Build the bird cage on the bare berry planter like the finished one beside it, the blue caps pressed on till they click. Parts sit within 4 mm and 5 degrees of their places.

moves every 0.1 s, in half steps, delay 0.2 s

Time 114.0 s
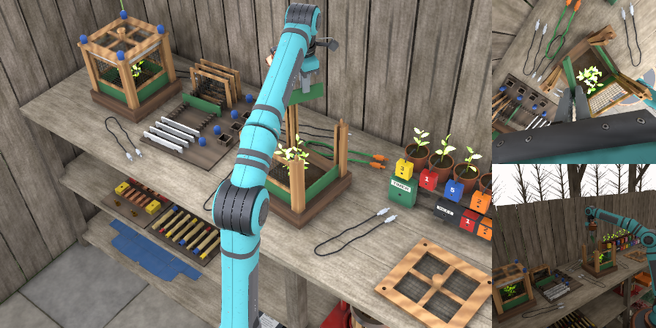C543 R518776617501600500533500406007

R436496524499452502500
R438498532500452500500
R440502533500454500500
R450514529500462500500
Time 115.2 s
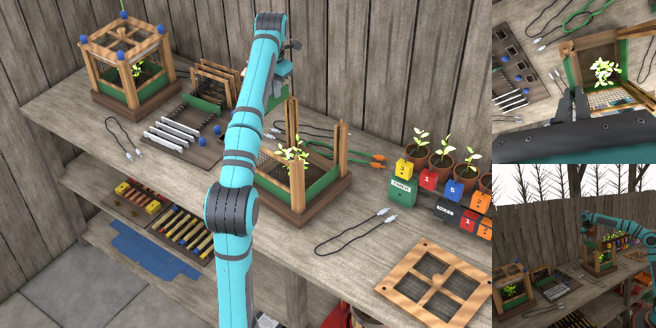C543 R500786625500600500570500429007

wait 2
R500498497
R500500497
R500502497
R500506497
R500510497
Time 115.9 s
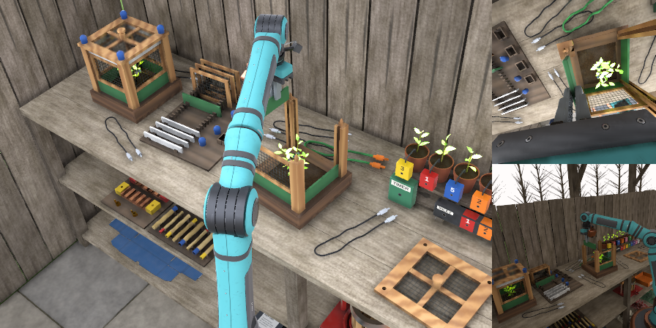C543 R500787625500600500570500429007

R500512497
R500514497
R500512497
R500512497
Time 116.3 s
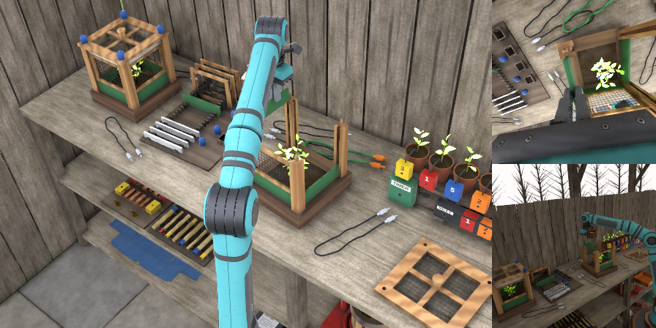C543 R500789625500600500570500429007

hold
hold
hold
hold
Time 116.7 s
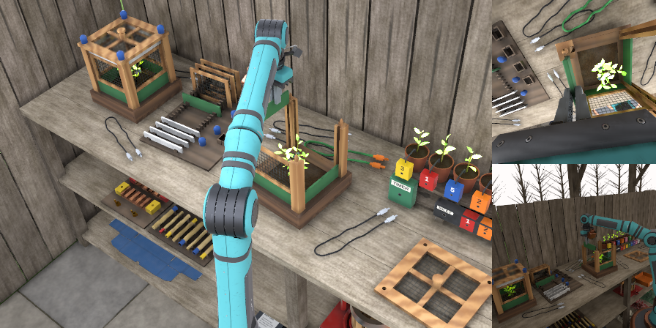C543 R500791625500600500570500429007

R501518496500500500509
R501542496
R501578496
R500606497500500500509
R500624497
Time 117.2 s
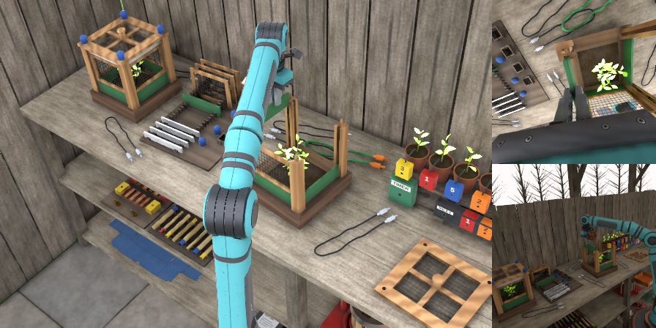C543 R500795625500600500570500429007

R500626497500500500509
R500606497
R500578497500504500500
R499546496500532500500
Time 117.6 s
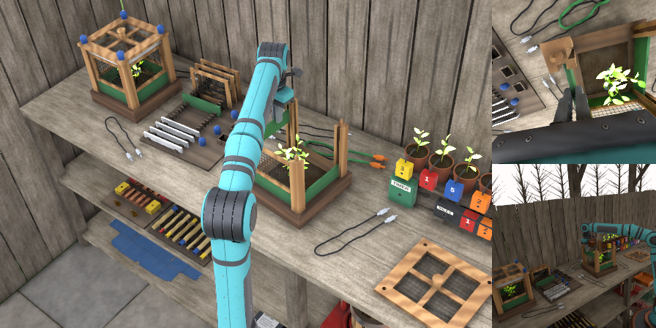C543 R500815625500600500570500429008

R500520497500560500500
R500506497500558500509
R500502497502540501509
R501520498502518501509
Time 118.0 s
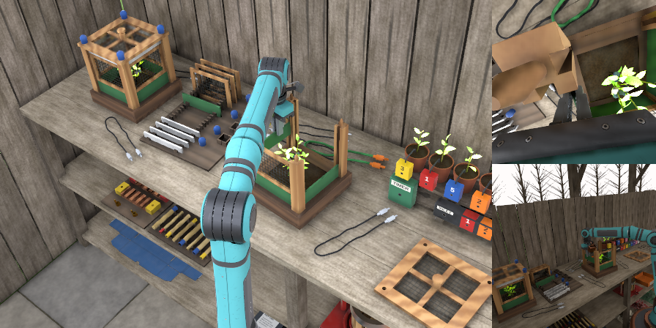C543 R500823625500600500557500418010

R501542498502508501509
R501566498500504500509
R502580496500502500509
R502572496
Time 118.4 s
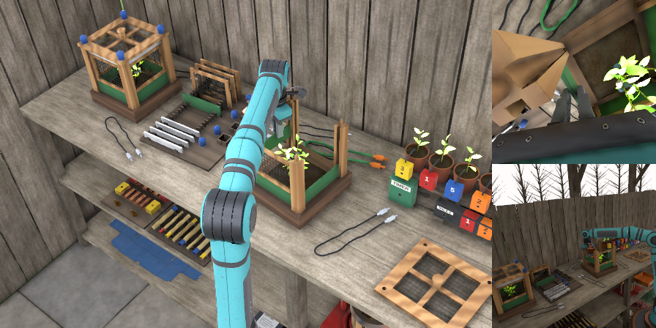C543 R500827625500600500547500412013

R502556496501502498509
R502532496500500500500
hold
R502504496500500500500
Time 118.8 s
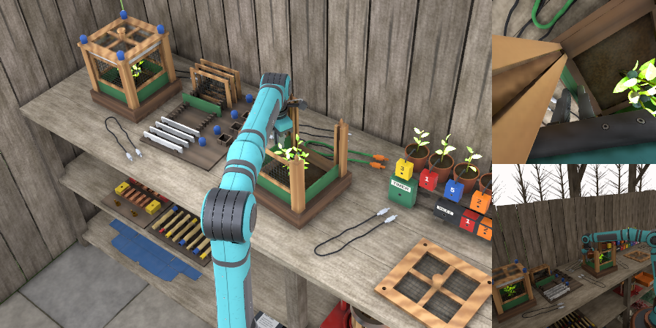C543 R501838625500600500547500412013

R501500498500500500509
hold
hold
R499498497500502500510
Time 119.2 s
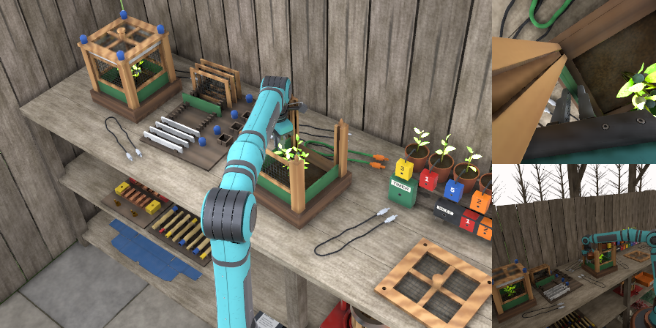C543 R501839625500600500547500412014

R500498496500502500506
hold
hold
R501486498
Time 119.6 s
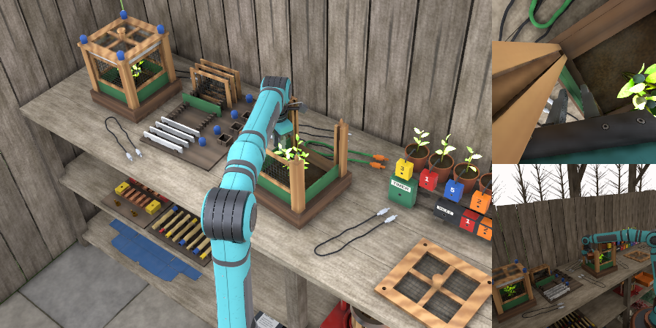C543 R501839625500600500547500412020

R501468498
R501438498
R499406497
R498380504
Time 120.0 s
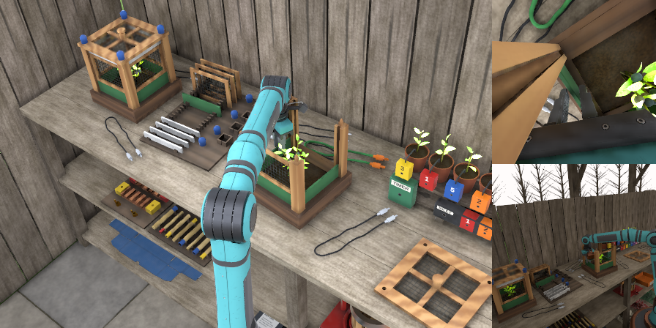C543 R501838625500600500547500411020

R493366512
R491374527500506500500
R485394542500520500500
R479422557500534500500
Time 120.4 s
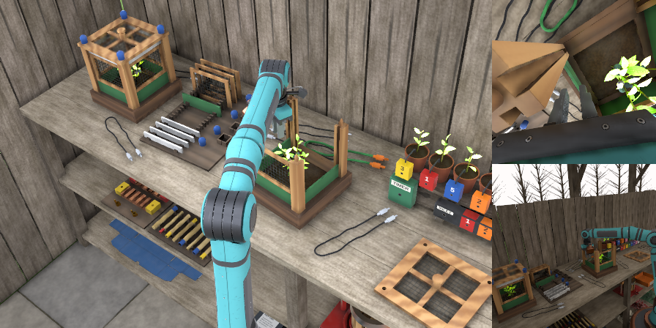C543 R500819626500600500546500411020

R474446572500544500500
R473464584500548500500
R471476594500550500500
R475486597500550500500
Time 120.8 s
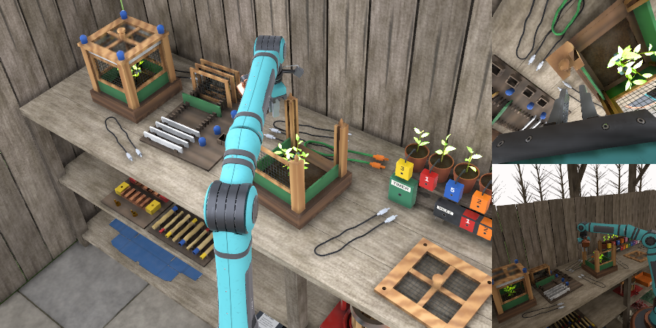C543 R497807636500600500530500405020

R478494596502550500500
R487504591502550500500
R492516592502550500500
R496524588500550500500
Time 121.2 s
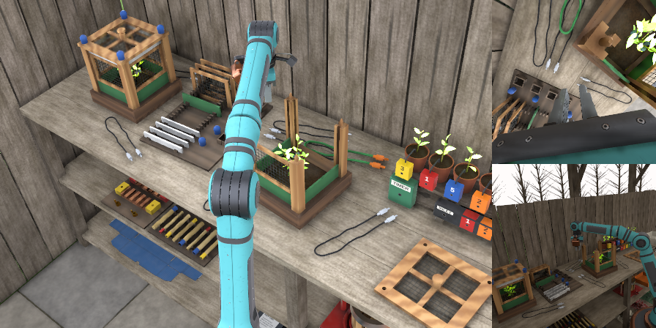C543 R493805651500600499503499400020

R498532580500550500500
R500536571500550500500
R501540561502550500500
R501542556502548499500
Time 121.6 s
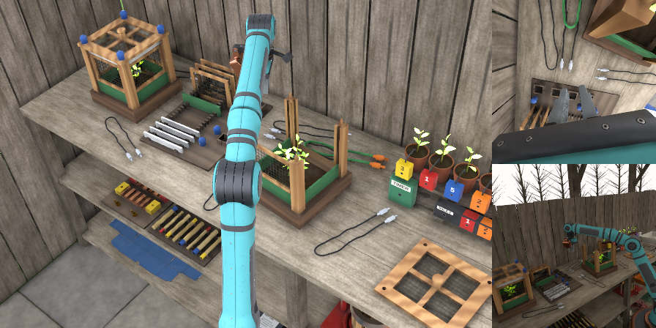C543 R492809665500600499476499403020

R501544549502546499500
R500540539500540500500
R500532527500530500500
R499522514500518500500
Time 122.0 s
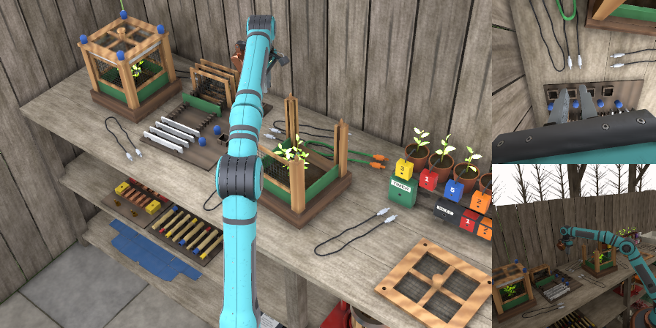C543 R493816675500600500451500413020

hold
R499502498502504499500
hold
R500498497
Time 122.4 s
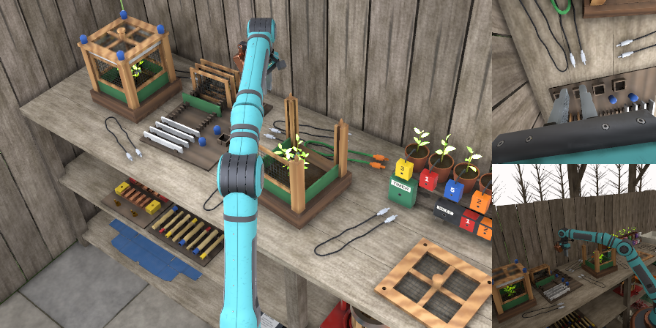C543 R493820678500600499442500419020

hold
hold
hold
B500503500
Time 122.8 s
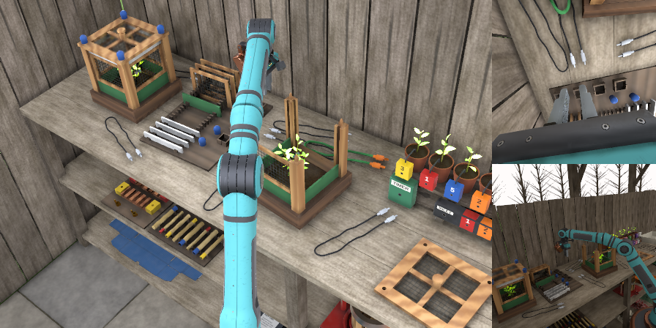C543 R493820677500600500442500419020

B500511500
B499524500
B499537500
B499548500
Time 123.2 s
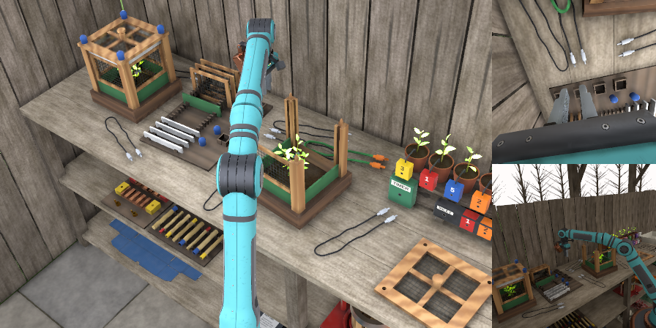C543 R491820679500600500442500419020

B499556500
B499563500
B499568501
B499569501
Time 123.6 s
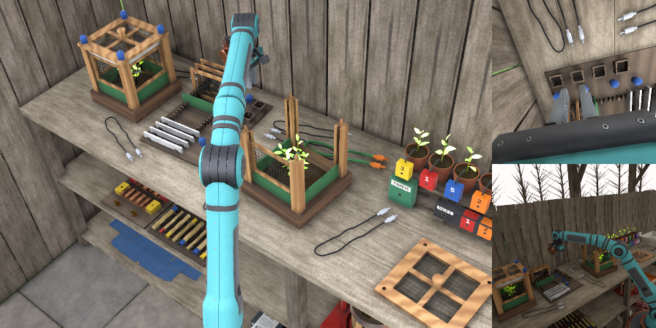C543 R475820692500600500442500419020

B498568501
B498564500
B499558500
B499549500
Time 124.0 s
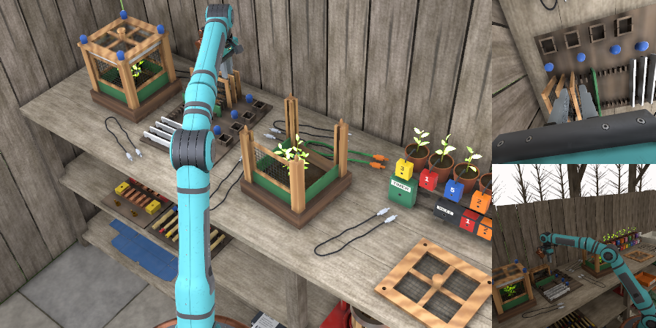C543 R454820710500600500442500419020

R502496496 B499538501
B499526501
B500513500
hold
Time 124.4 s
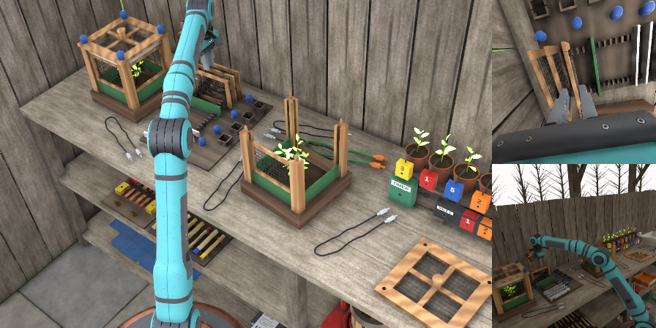C543 R439820723501600500442500419020

hold
hold
hold
hold
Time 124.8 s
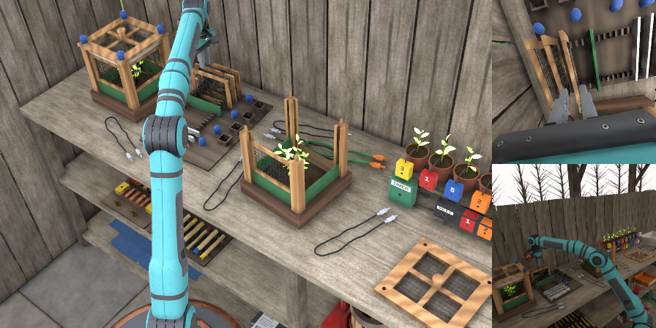C543 R438820723500600500442500419020

hold
R505502494
R509508491
R515514490
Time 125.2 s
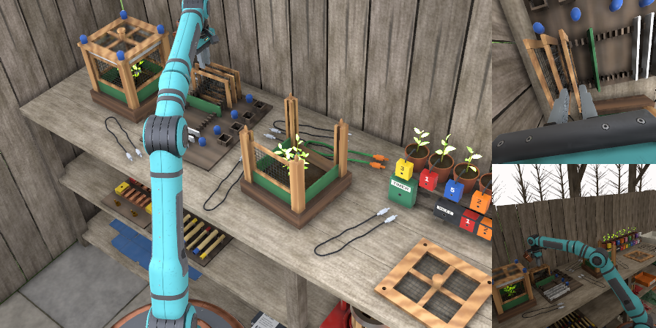C543 R438820724500600500442500419020

R516520488501502502500
R518534484
R522548482
R523558481500500500500
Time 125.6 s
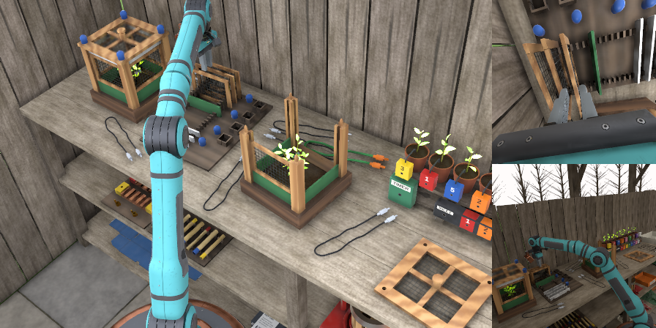C543 R440823723500600500441500419020

R523562481
R517556485
R509546489
R504528492
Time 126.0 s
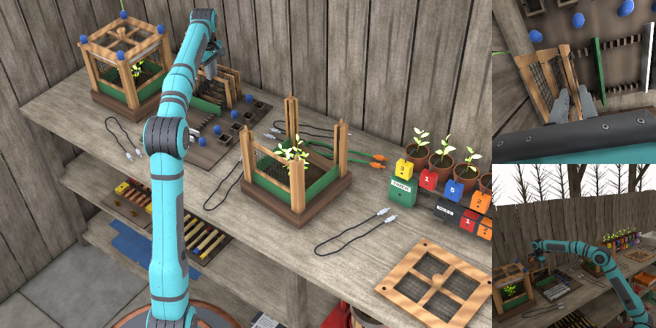C543 R444834720500600500441500419020

hold
R500502497
hold
hold
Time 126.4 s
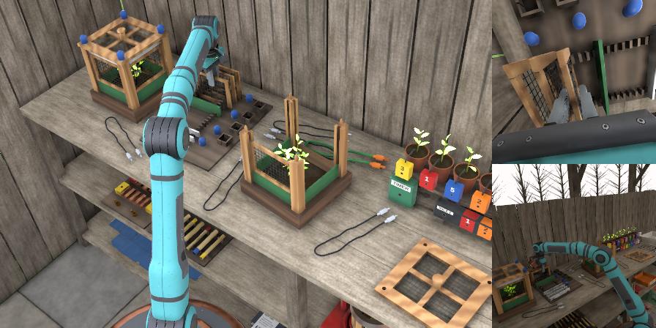C543 R444838719500600500441500419020

R500496497500500500480
hold
hold
hold
R500486497
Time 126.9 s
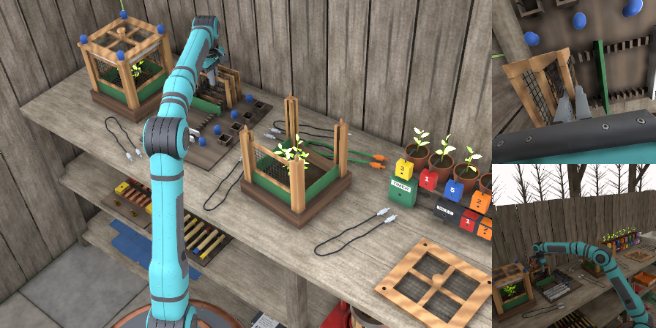C543 R444838719500600500441500419007

R500466497
R500434497
R500398497
R503380488500506500500
R508378467500516500500
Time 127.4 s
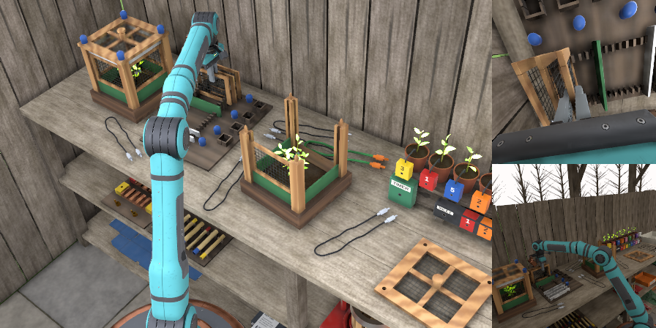C543 R444830719500600500441500419007

R515388439500528500500
R525400411500538500500
R530414389500544500500
R534424375500546500500
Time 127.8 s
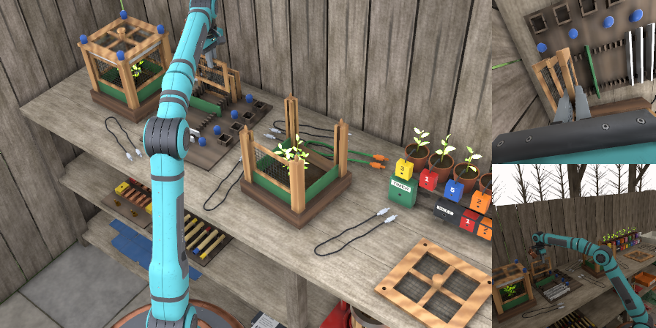C543 R446812712500600500432500427007

R533430369500546500500
R535432368500548500500
R536432370500550500500
R538430373500552500500
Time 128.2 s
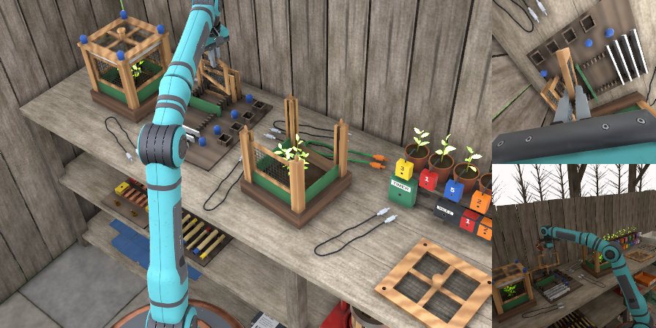C543 R452801693500600500416500446007

R539424373500552500500
R539420375500552500500
R541414377500552500500
R541412379500552500500
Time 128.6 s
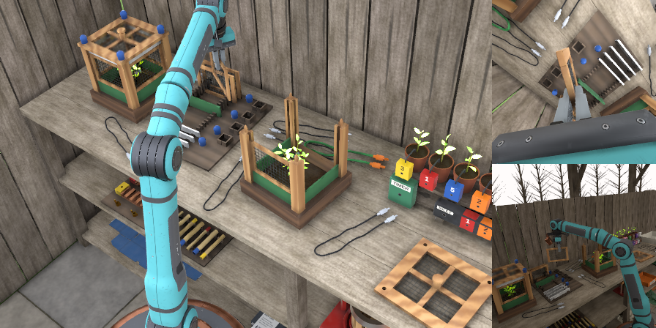C543 R458790673499600500404500472007

R544410380500550500500
R547410379498550498500
R552418383498550498500
R556428388498552498500
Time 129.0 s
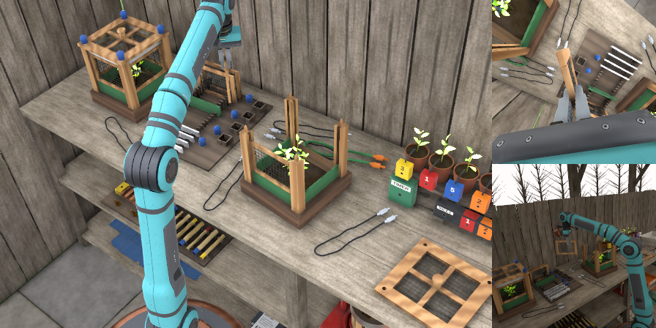C543 R464776655499600501400499500007

R557440396500552500500
R555452405500552500500
R558462411500552500500
R564468412500552500500
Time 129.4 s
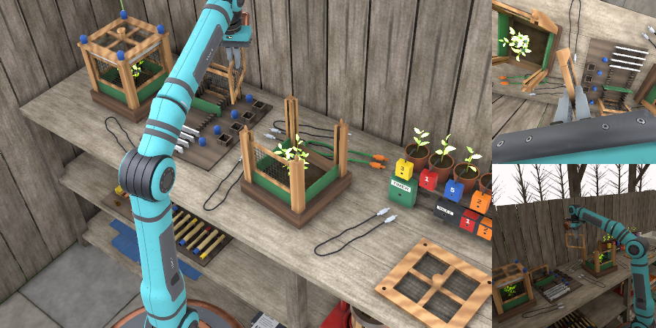C543 R473766638500600501404500529007

R569474410500552500500
R571482410499552498500
R563498419499548498500
R550518434499542498500
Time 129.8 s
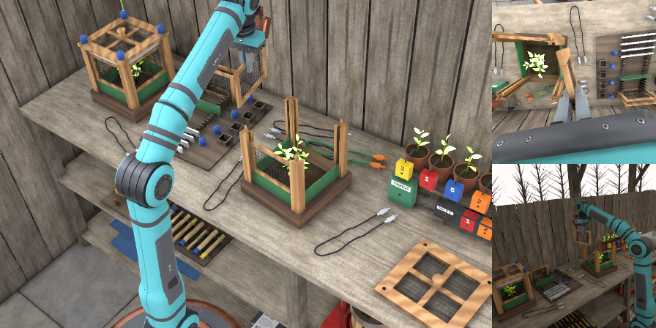C543 R484762624499600501416499555007

R532538456499532498500
R516552476
R507558490
R501554496500502500500
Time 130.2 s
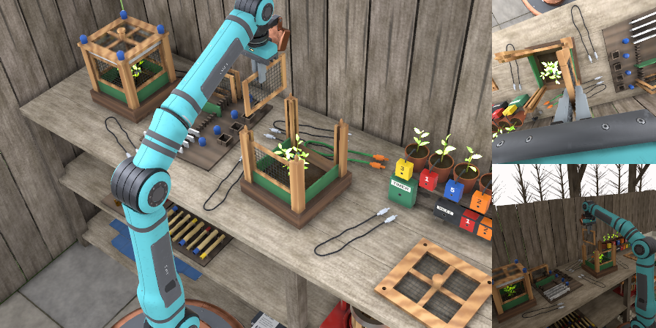C543 R491766616500600500429500570007

R500540497
R499524499
hold
hold
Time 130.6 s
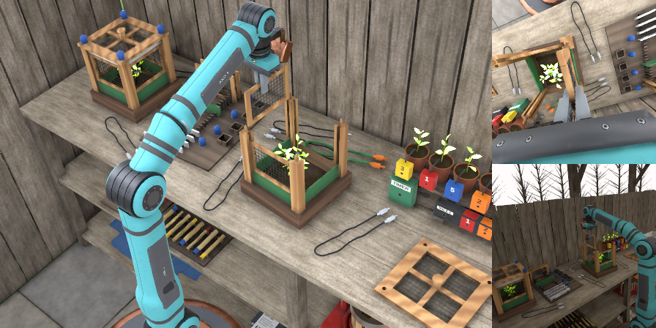C543 R491774615500600500430500571007

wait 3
R496500499
R496504499
R496508499
R499510499
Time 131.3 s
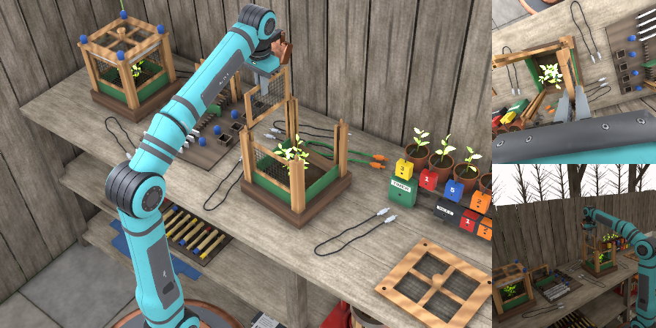C543 R491775616500600500430500571007

R499512499
R499512499
R497512497
R497512497
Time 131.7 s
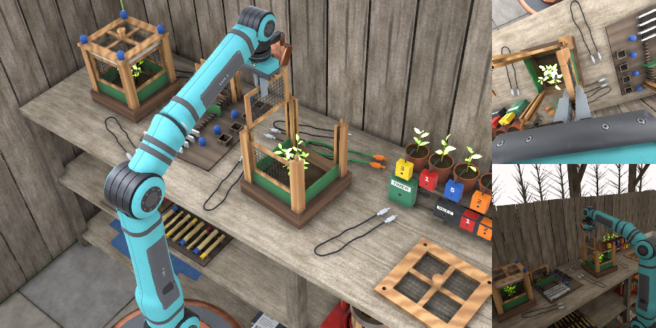C543 R491777616500600500430500571007

hold
hold
hold
R499500499
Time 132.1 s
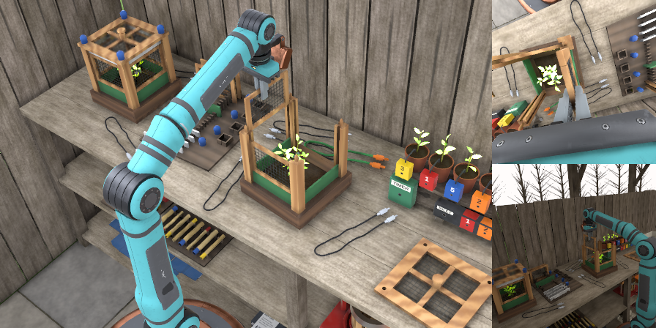C543 R491779616500600500430500571007

R499514499
R499534499
R500564497
R500588497
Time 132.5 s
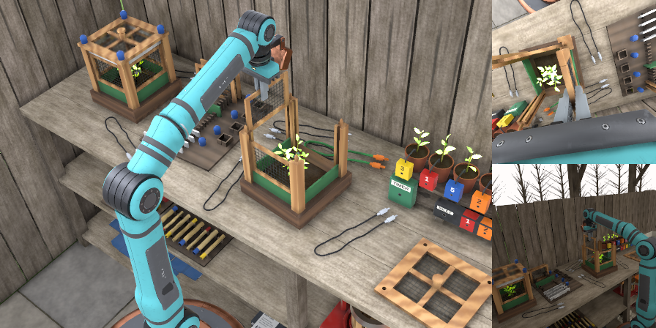C543 R491781616500600500430500571007

R499606499
R499612499
R499606499
R499594499
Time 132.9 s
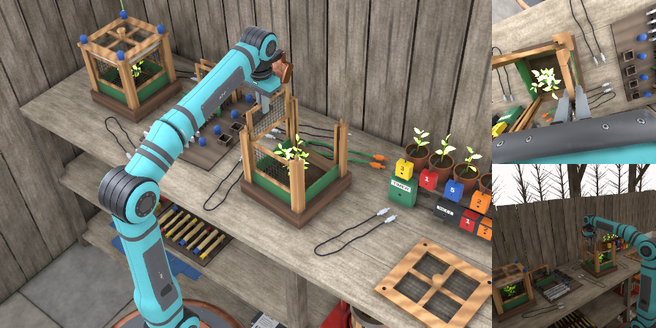C543 R491796616500600500430500571007

R499574499
R499556499
R499540499
R499530499
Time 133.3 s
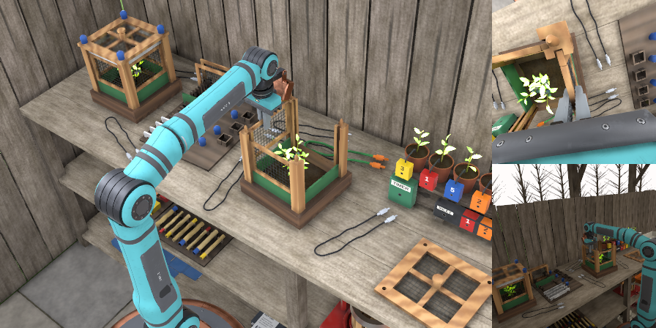C543 R491810616500600500430500571007

hold
R499508499
hold
hold
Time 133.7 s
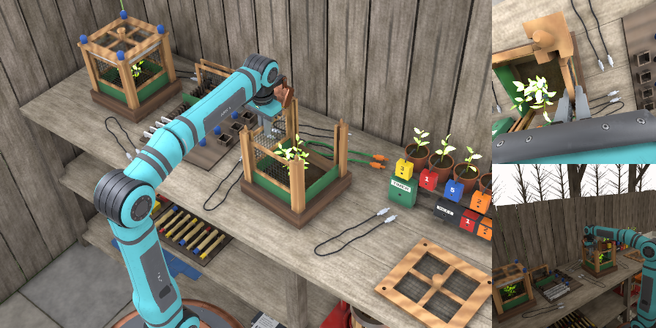C543 R491814616500600500430500571007

R499498499500500500512
hold
hold
hold
R500488497
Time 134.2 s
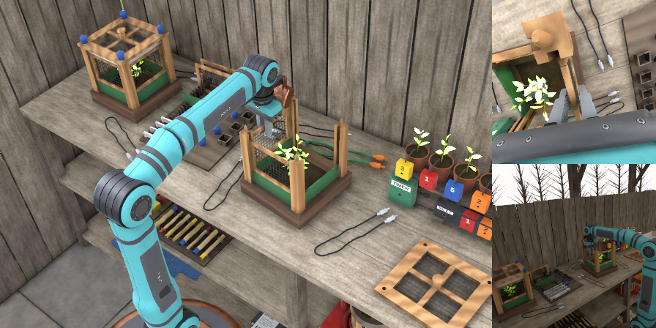C543 R491814616500600500430500571019

R500470497
R499438499
R499406499
R494392509500494500500
